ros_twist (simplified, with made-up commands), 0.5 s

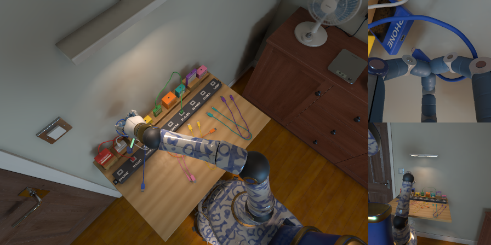R 695 131 202, 77 3 -64, 64 3 77, 0, tips 0 -7 131, 8 3 134, -8 3 134. Base. Camera 271 229 1052, 26 -29 -92, -73 -68 0

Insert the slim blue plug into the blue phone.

twist: {linear: {x: -0.010, y: 0.003, z: -0.034}, angular: {x: 0.05, y: -0.04, z: 0.08}}
gripper: {position: 0.020}
thumb: {thumb_x: 0.000, thumb_y: 0.000, thumb_z: 0.000}
index: {index_x: 0.000, index_y: 0.000, index_z: 0.000}
middle: {middle_x: 0.000, middle_y: 0.000, middle_z: 0.000}
cmd_vel: {linear: {x: 0.000, y: 0.000}, angular: {z: 0.000}}
